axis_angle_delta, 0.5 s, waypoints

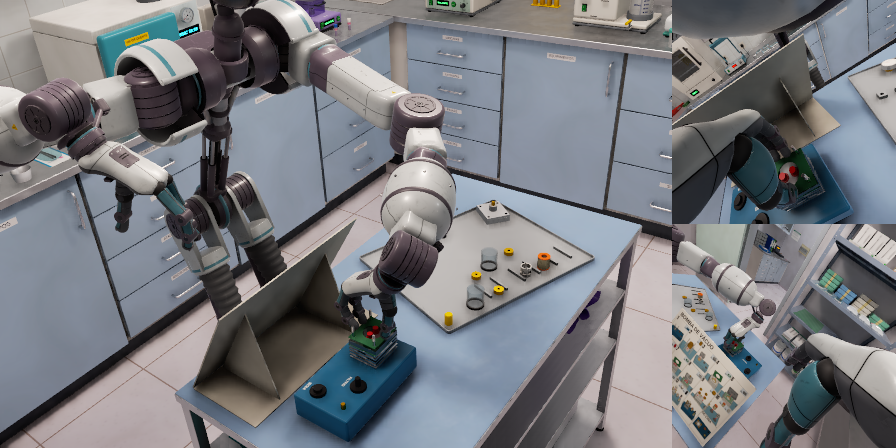R 447 -499 465, -1 1 -100, 94 35 0, 119, tips 21 -14 152, 30 130 154, 6 130 155. L 644 -189 138, 0 2 -100, 100 9 0, 46, tips 21 -24 154, 33 -88 155, 9 -92 154. Base. Camera 1390 -997 1075, -60 60 -53, 74 67 -8

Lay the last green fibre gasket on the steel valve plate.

right position: 0.0 0.0 0.0; thumb: 0.0 0.0 0.0; index: 0.0 0.0 0.0; middle: 0.0 0.0 0.0
left position: 0.0 0.0 -0.6; rotation: 0.05 -0.85 0.53 0.1; gripper: 3.1; thumb: 0.1 -0.3 0.0; index: 0.0 -0.1 0.0; middle: 0.0 -0.1 0.0
base: 0.0 0.0 0.0
